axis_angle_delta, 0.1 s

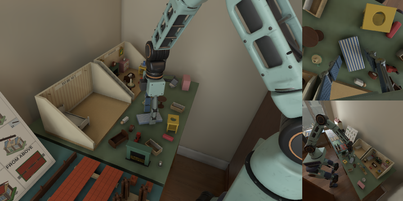R 492 -72 32, 0 0 -100, -85 53 0, 71. Base. Camera 103 436 557, 50 -65 -58, -74 -66 10

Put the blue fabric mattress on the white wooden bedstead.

position: 0.0 0.0 -0.5; rotation: -0.21 -0.98 -0.07 0.1
base: 0.0 0.0 0.0
